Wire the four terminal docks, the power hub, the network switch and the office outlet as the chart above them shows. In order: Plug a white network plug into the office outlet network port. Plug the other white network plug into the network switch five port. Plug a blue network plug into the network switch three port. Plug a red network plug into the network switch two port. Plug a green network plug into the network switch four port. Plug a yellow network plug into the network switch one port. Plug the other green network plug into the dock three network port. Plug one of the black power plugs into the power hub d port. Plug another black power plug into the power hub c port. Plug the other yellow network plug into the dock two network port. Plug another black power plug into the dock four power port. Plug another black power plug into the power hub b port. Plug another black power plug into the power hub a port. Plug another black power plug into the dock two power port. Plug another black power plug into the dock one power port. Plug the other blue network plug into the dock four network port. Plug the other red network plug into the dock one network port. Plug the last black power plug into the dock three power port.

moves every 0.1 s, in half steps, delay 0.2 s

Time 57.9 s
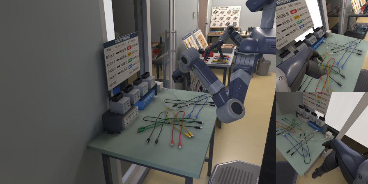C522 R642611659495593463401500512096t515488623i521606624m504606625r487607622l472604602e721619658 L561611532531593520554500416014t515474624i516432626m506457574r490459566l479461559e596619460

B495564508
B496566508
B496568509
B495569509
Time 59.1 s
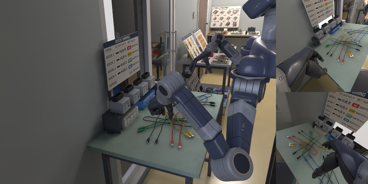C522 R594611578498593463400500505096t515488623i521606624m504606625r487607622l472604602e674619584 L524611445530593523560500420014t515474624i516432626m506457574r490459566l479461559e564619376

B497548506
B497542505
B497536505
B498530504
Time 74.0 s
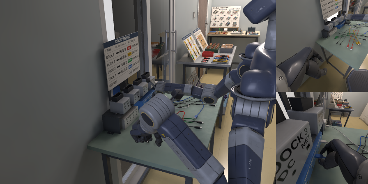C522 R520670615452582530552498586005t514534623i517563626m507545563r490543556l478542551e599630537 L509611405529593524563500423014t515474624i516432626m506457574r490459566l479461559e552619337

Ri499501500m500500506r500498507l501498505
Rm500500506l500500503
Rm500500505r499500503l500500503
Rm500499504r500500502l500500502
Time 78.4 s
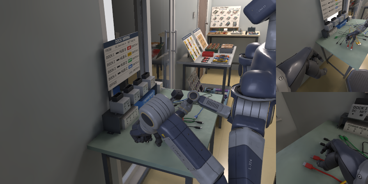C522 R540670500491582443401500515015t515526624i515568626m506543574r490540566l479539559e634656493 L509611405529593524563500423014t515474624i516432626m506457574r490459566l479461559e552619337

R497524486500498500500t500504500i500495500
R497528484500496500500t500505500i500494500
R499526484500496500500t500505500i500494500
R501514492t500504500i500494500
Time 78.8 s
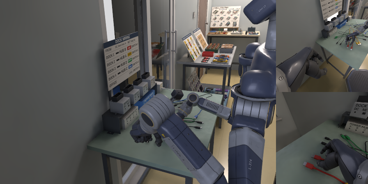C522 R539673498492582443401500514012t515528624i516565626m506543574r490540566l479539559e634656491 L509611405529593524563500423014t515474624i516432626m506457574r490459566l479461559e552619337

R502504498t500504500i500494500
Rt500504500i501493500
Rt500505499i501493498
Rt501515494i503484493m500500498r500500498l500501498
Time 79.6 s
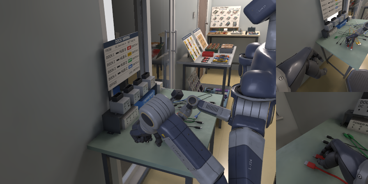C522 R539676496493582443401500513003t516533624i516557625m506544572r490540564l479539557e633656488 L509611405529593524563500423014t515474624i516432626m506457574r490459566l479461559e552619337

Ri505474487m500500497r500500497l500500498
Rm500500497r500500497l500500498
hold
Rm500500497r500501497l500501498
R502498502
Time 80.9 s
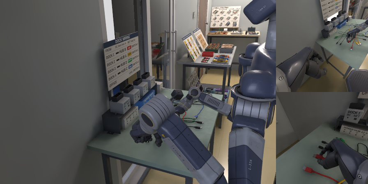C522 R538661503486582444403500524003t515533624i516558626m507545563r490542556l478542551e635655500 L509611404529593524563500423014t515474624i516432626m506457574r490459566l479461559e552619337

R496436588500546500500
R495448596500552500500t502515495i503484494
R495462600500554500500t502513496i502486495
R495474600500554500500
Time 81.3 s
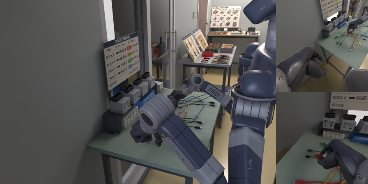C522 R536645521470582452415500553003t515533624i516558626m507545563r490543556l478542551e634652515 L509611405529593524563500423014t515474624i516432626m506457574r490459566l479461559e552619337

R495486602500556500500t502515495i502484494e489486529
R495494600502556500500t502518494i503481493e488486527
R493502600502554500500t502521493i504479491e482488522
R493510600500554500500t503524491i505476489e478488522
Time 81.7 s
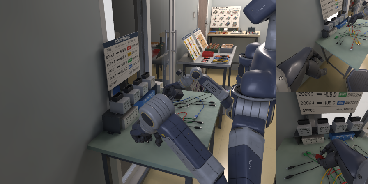C522 R534639544453582468444501583003t516533624i516558626m507545563r490543556l478542551e631648523 L509611405529593524563500423014t515474624i516432626m506457574r490459566l479461559e552619337

R493520600500556498500t503526489i505474487e474488520
R491530598502556498500t503527489i506473487e470488517
R492544594502552500500i505473487e473490514
R492556586500548500500t502527488
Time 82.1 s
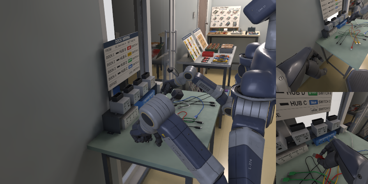C522 R532641567445583490483501598003t517533624i516557626m507545563r490543556l478542551e626645528 L509611405529593524563500423014t515474624i516432626m506457574r490459566l479461559e552619337

R493566580500544498500
R492574572502540498500
R488572563502534500500
R485564555500528500500
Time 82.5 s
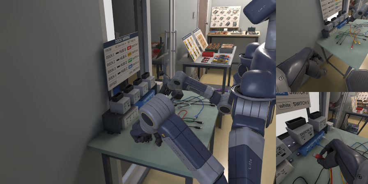C522 R529652587445583510519501598002t517534624i517557626m507545563r490543556l478542551e620643531 L509611405529593524563500423014t515474624i516432626m506457574r490459566l479461559e552619337

R480552544500522500500
R477542534500514500500
R476526524500508500500
R479514514e475478514
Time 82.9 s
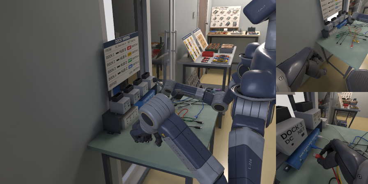C522 R526666600449583522540500591002t517534624i517557626m507545563r490543556l478542551e612640533 L509611405529593524563500423014t515474624i516432626m506457574r490459566l479461559e552619337

R487506507t502524491i504476489e487486511
Rt500515495i502484493m500500499r500501499
Rt500512496i502487495
hold
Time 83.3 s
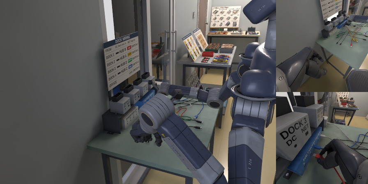C522 R521671604450583524544500590003t517534624i516557626m507545563r490543556l478542551e607636535 L509611405529593524563500423014t515474624i516432626m506457574r490459566l479461559e552619337

R502500500502498500500
R496500502506496497500
R492498503509494495500
R492498503506496497500
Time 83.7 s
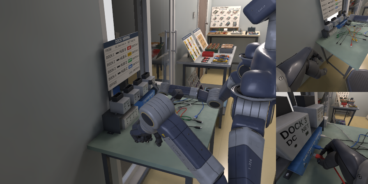C522 R521671604450583524543500590003t517533624i516558626m507545562r490543555l478542551e607636535 L509611405529593524563500423014t515474624i516432626m506457574r490459566l479461559e552619337

R494500503504498498500
R494498503
R494498503
Rt500514496i502486495m500500501
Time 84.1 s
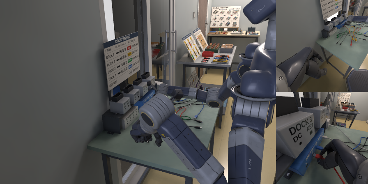C522 R519671605451583527541494591003t517533624i516558626m507545562r490543555l478542551e605635535 L509611405529593524563500423014t515474624i516432626m506457574r490459566l479461559e552619337

hold
Rt501517494i503483493
Rt502520493i504480492
Rt502523492i504478491
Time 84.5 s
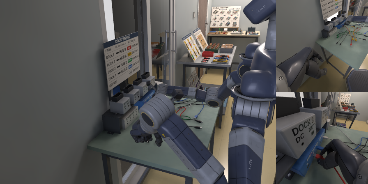C522 R518670606451583527541494591004t516533624i516558625m507545563r490543555l478542551e604635536 L509611405529593524563500423014t515474624i516432626m506457574r490459566l479461559e552619337

Rt502525490i503475488
Rt502527489i501472486
hold
hold
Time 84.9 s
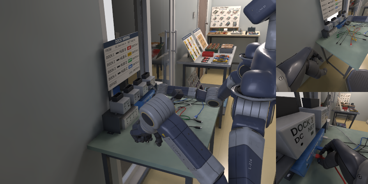C522 R518670606451583527541494591003t516534624i518558626m507545563r490543555l478542551e604635536 L509611405529593524563500423014t515474624i516432626m506457574r490459566l479461559e552619337

R494500495t505531486i506468483r500500501
R487500493500502500500t506538480i508462477
R484500495t506539479i508461475
R484500497502502502500
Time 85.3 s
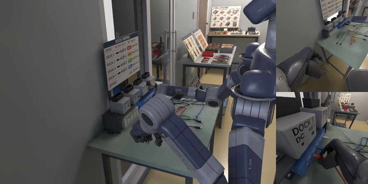C522 R518671606451583527541494591002t515534624i516558626m507545563r490543556l478542551e604635536 L509611405529593524563500423014t515474624i516432626m506457574r490459566l479461559e552619337

R488500497i509460475
hold
hold
R490498499
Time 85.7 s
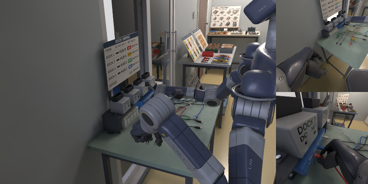C522 R516671605452583529543493590001t516536623i516559626m507545563r490543556l478542551e602634535 L509611405529593524563500422014t515474624i516432626m506457574r490459566l479461559e552619337

R488498501
R484498501500500500500
R480498500500502502500
R476498500500502502500
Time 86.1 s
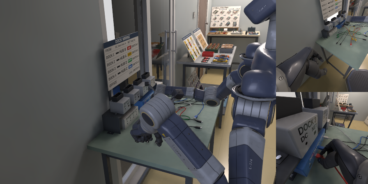C522 R516671605452583529543493590001t516536623i516559626m507545563r490543556l478542551e601633536 L509611405529593524563500423014t515474624i516432626m506457574r490459566l479461559e552619337

R472498501
hold
hold
hold
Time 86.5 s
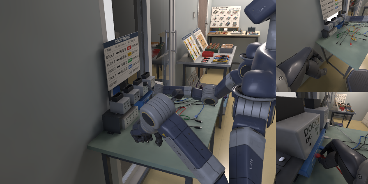C522 R514670606454583530546493588000t513538623i515561626m507545563r490543556l478542551e598631536 L510611405529593524563500422014t515474624i516432626m506457574r490459566l479461559e551619337

Rt507534481r500500499
hold
hold
R490500499t507533482i509458475
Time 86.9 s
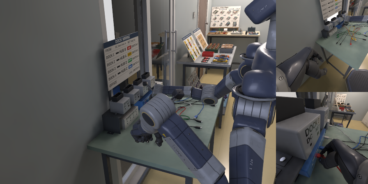C522 R514670606454583530546494588000t513539622i515561626m507545563r490543556l478542551e598631536 L510611405529593524563500423014t515474624i516432626m506457574r490459566l479461559e551619337

R498500500t507530485i509460478
R504500498500498502500t506529486i508461480
R508500499t505528487i507463481
R508500499t504527487i507464482
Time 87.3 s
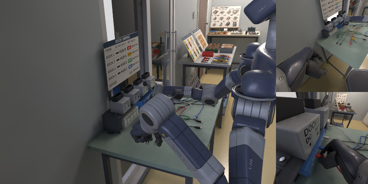C522 R515670606453583530546494589000t514538622i515561626m507545563r490543556l478542551e598632536 L509611405529593524563500423014t515474624i516432626m506457574r490459566l479461559e552619337

Ri507466483
Rt503527487
Ri506467484
Rt502521491i505475489
Rt500507498i501491498
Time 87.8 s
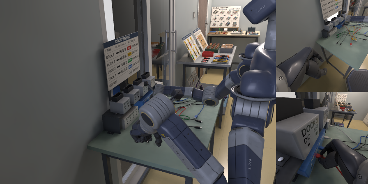C522 R515670606453583530545494589001t515537623i516560626m507545563r490543556l478542551e600633536 L509611405529593524563500423014t515474624i516432626m506457574r490459566l479461559e552619337

R504500498t500499500i500501500
Rt500498500i500502500
Rt500497500i500503500
Rt500496500i500503500
Rt500492500i500506499m500498503r500498504l500498504
Rt500493501m500499504l500499503
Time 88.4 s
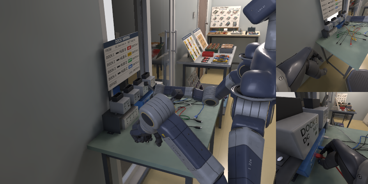C522 R515670606453583530545494589005t515534623i515563626m507545563r490543556l478542551e600633535 L509611405529593524563500423014t515474624i516432626m506457574r490459566l479461559e552619337

Ri499503499m500499508r500498507l501498506
Rr500500504l500500503
Ri500499500m500500506r500500504l500500503
Rm500500502l500500502
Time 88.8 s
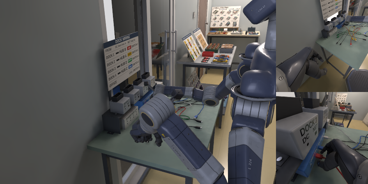C522 R516671606453583530545494589015t515526624i515569625m507543568r490541560l478540555e600633535 L509611405529593524563500423014t515474624i516432626m506457574r490459566l479461559e552619337

Rm499500502r500500502
Rr500500502
R502496500m500500502l500500501
R508488497r500499501
R515478491
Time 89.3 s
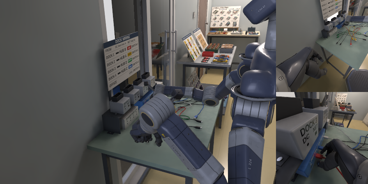C522 R516670606453583530545494589015t514526624i515568625m506543573r490541565l478540558e600633536 L509611405529593524563500423014t515474624i516432626m506457574r490459566l479461559e552619337

R525468486l501499501
R534460479500498500500
R534456461500484500500e549524494
R525458442498468502500e559530489
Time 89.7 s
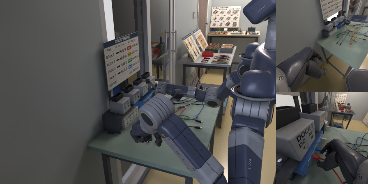C522 R519665604453583530545494589015t514526624i515568625m507543574r490540566l479539560e603635535 L509611405529593524563500423014t515474624i516432626m506457574r490459566l479461559e552619337

R506472434498454502500e554528483
R486488434498444502500e544522484
R476496434498442502500e537514489
R476498434498442502500
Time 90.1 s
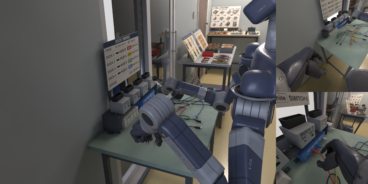C522 R522658591446583515520495598015t514526624i515568625m507543574r490540566l479539560e615641533 L509611405529593524563500423014t515474624i516432626m506457574r490459566l479461559e552619337

R476498436496442502500
R476500436496442500500
R476500436496442500500
R476504434496442502500e510484523
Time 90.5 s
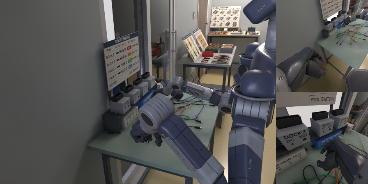C522 R516657575445583489476497597015t514526624i515568625m507543574r490540566l479539560e622643531 L509611405529593524563500423014t515474624i516432626m506457574r490459566l479461559e552619337

R476512436496442502500
R475520440498446500500
R477536448498458500500
R480548460498472500500
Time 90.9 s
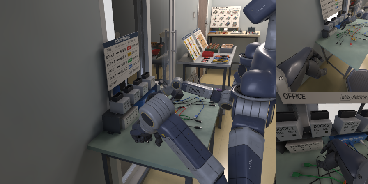C522 R511659560455582465437499578015t514526624i515568625m507543574r490540566l479539560e624640535 L509611405529593524563500423014t515474624i516432626m506457574r490459566l479461559e552619337

R488544475498486500500
R495530488
R500516496
hold
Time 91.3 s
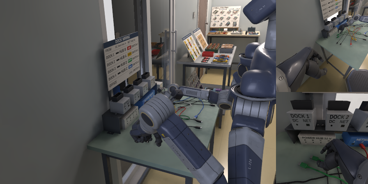C522 R507669552463582456424500565015t514526624i515568625m507543574r490540566l479539560e621640535 L509611405529593524563500423014t515474624i516432626m506457574r490459566l479461559e552619337

hold
hold
R495510493
R489522487t501504500i500496500
R488526483500502500500t501505500i500495500
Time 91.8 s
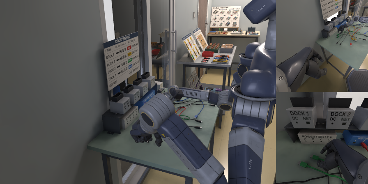C522 R507670552463582456424500565015t514526624i515568625m507543574r490540566l479539560e621640534 L509611405529593524563500423014t515474624i516432626m506457574r490459566l479461559e552619337

R489524485t500505500i500495500
R495514491t500504500i500495500
Rt499504500i500495500
Rt499504500i500495500
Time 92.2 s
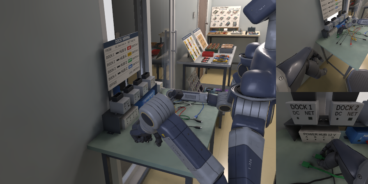C522 R504675549462582457425500566008t515530624i515563625m507543575r490540566l479539560e619641533 L509611405529593524563500423014t515474624i516432626m506457574r490459566l479461559e552619337

Rt499505500i501494500
Rt500506498i501494498m500500499
Rt501516494i503485494m500500497r500500498l500500498
Rt502526489i505476488r500500497
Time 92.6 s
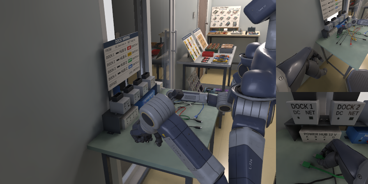C522 R504675548462582457425500566004t516532625i516559626m507543575r490540566l479539560e619641532 L509611405529593524563500423014t515474624i516432626m506457574r490459566l479461559e552619337

Rt502528488i505474487m500500497l501500497
Rt502528488m500500497r500500497
Rm500500497r500500497l501501497
Rm500500497r500500497
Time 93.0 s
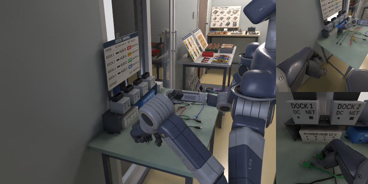C522 R504675548462582457425500566002t517534624i516557625m507543571r490540563l479539557e619642532 L509611405529593524563500423014t515474624i516432626m506457574r490459566l479461559e552619337

Rm500500497r500500497l500500498
Rt501521492i504480491l500500499
Rt500507498i501493498m500500501r500500501
Rt500499500i500501500l500500501
Rt500498500i500502500
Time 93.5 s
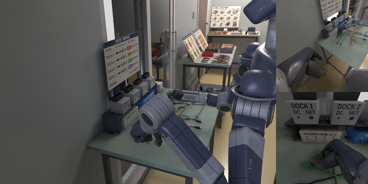C522 R504675548462582457425500566002t517534624i516558625m507543567r491540559l479540554e619642532 L509611405529593524563500423014t515474624i516432626m506457574r490459566l479461559e552619337

Rt500497500i500503500
Rt500496500i499504500
Rt499493500i499509500m500500502r500500502l500500502
Rt498493500i499510500m500499503l500499502
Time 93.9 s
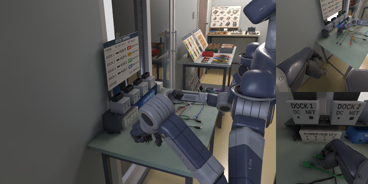C522 R504676548462582457425500566006t517531624i516560625m507544569r491540561l479540555e619642532 L509611405529593524563500423014t515474624i516432626m506457574r490459566l479461559e552619337

Rt498493500i499510500m500499503l500499502
Rt498495500i499508500m499500502r499500502l500500502
Rt498498501i499503501m499501503r499501503l500500503
Rt499509499i501493499m500501501r500501502l500500501
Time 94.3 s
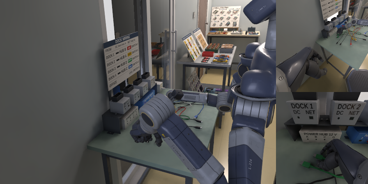C522 R504675548462582457425500566016t516525624i515569625m507543572r491540563l479539557e619642532 L509611405529593524563500423014t515474624i516432626m506457574r490459566l479461559e552619337

Rt500520495i502482496m500501498r500501498l501501498
Rt502529490i504473491m500500497
R504500500t499493502i499505502m500500502r500500501l500500501
R507488507t498488503i498509503m500500502r500500502l500500502
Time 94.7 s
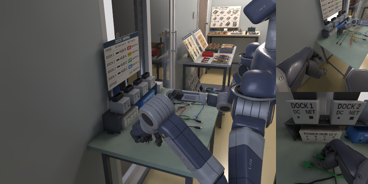C522 R504676548462582457425500566002t516535622i516560623m506544572r490541564l479539558e619642532 L509611405529593524563500423014t515474624i516432626m506457574r490459566l479461559e552619337

R513476511t498487503i498510503m500500502r500500502e507494511
R515470515t499494501i499504501m500500501r500500501l500500501e509492513
R515472513t500500499i500500499e507492511
R509482507e503496506
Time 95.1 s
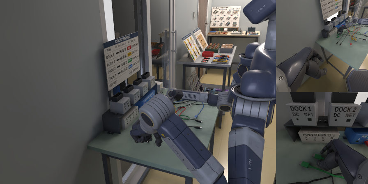C522 R506673550462582457425500566018t515524625i515569626m506544573r490541565l479540559e620641533 L509611405529593524563500423014t515474624i516432626m506457574r490459566l479461559e552619337

Rt500502500e500498504
Rt500501500
hold
R500502500
R496512496500502500500
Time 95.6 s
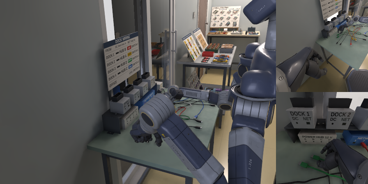C522 R507670551462582457425500566016t515525624i515568625m506544574r490541566l478539559e621640535 L509611405529593524563500423014t515474624i516432626m506457574r490459566l479461559e552619337

R491522489t500504500i500497500
R489526485i500496500
R489524487t500504500
R495514493t500504500i500496500
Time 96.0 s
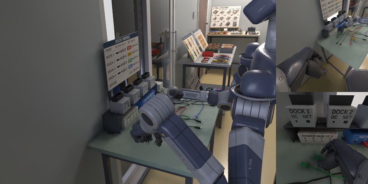C522 R506673550462582457426500567014t515527624i515568625m506544574r490541566l478539559e620641534 L509611405529593524563500423014t515474624i516432626m506457574r490459566l479461559e552619337

Ri501496500
R502504498t499504500i500496500
Rt499504500i500496500
Rt499505500i500496500
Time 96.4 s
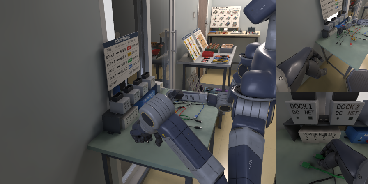C522 R504675549462582457425500567007t516531624i515563625m506543574r490541566l478539559e619641533 L509611405529593524563500423014t515474624i516432626m506457574r490459566l479461559e552619337

Rt499505500i500497500
Rt500510497i502491497m500500499r500500499l501500499
Rt501520492i503481492m500500497r500500497l501500497
Rt502528487i505474487
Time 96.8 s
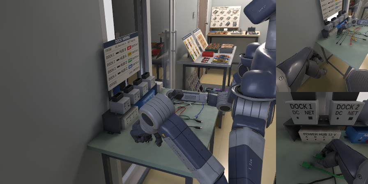C522 R504675549462582457426500567004t516533625i515560626m506543574r490541566l478539559e619641533 L509611405529593524563500423014t515474624i516432626m506457574r490459566l479461559e552619337

Ri505475488m500500497r500500497l501500497
Rt502528488i505475488m500500497r500500497l500500498
Rm500500497l500500498
R502500500t501528488m500500497r500500497l500500498
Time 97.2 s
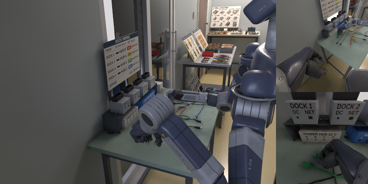C522 R504676548462582457425500567002t517534624i516558625m507544570r490540562l479539556e619641533 L509611405529593524563500423014t515474624i516432626m506457574r490459566l479461559e552619337

R502490500
R504474502500502500500m500500497r500501497l500501498
R509450513500508500500t501521492i503482492m500500497l500501498
R516432526500514502500t501513496i502489496m500500497r500501498l500501498
R524422544500522502500m500500497r499501498e511488517
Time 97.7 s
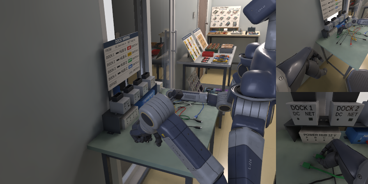C522 R504673549462582457426500567002t516534624i516558625m507544567r490541559l479540553e619641533 L509611405529593524563500423014t515474624i516432626m506457574r490459566l479461559e552619337

R533420559500530500500m500501498l500501499e512484519
R540428572500538500500t501514495i502487495r499501499e509488515
R543442580500544500500r500501499e507492511
R546458589500546500500t502517494i503484494e505496509
